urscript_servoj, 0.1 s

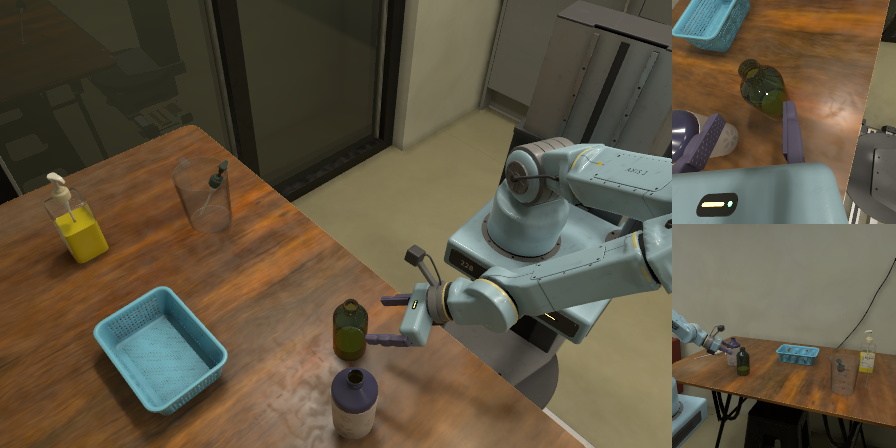R joints -63 56 -61 138 103 -17 172, 450 -62 130, 32 -81 -49, -93 -37 0, 72. Torso joints 468. Base. Camera 902 240 863, -51 -48 -71, -69 73 0
servoj([-1.0915, 0.9717, -1.0636, 2.4127, 1.7912, -0.2956, 3.0068])
rq_move(0)
set_torso([0.468])
set_base([0.000, 0.000, 0.0000])

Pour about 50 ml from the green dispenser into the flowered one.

servoj([-1.1149, 1.0507, -1.1159, 2.4102, 1.7658, -0.1926, 3.0054])
set_torso([0.470])
